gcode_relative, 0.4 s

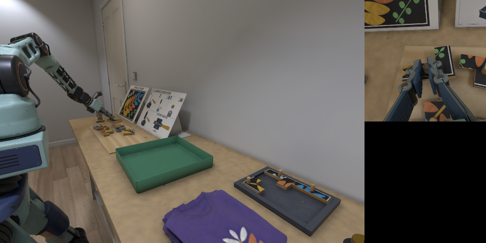R 445 646 83, 71 25 -66, 33 -94 0, 11. Base. Camera 137 -635 385, 57 78 -27, 81 -59 0

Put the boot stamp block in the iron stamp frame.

G91 G1 X35.6 Y-83.4 Z27.4 A0.3 B0.0 C-1.1 S0.0
